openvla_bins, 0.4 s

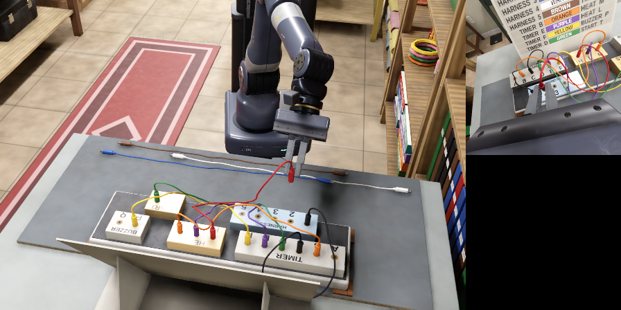R 125 32 1077, -20 98 -5, -96 -19 19, 10. Base. Camera 1022, 1 -77 -64

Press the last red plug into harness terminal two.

127 174 145 126 120 121 0 128 128 128
